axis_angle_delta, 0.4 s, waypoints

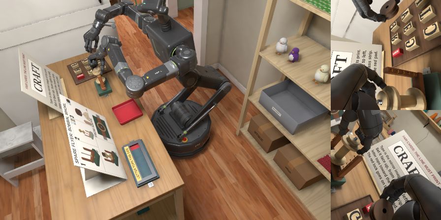R 455 -295 983, 36 3 -93, 77 56 31, 36, tips 15 20 125, 24 72 125, 6 71 125, -10 43 56, -22 42 51. L 494 -96 965, 36 20 -91, -48 88 0, 34, tips 15 -14 125, 15 -80 125, 6 -45 63, -10 -43 56, -22 -42 51. Base. Camera 630 1116 1852, -27 -60 -75, -87 49 -8

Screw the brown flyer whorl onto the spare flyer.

right position: -0.5 0.1 0.3; rotation: -0.18 0.31 0.93 0.1; gripper: 2.1; thumb: 0.2 1.7 -0.3; index: -0.1 -0.9 -0.2; middle: 0.0 -0.6 -0.2; ring: 0.0 0.0 0.0; little: 0.1 -0.1 0.1
left position: 0.0 0.0 -0.2; rotation: 0.23 0.10 -0.97 0.2; gripper: 1.9; thumb: 0.0 -0.9 -0.1; index: 0.0 0.9 -0.1; middle: 0.0 0.0 0.1; ring: 0.0 0.0 0.0; little: 0.0 0.0 0.0
base: 0.0 0.0 0.0
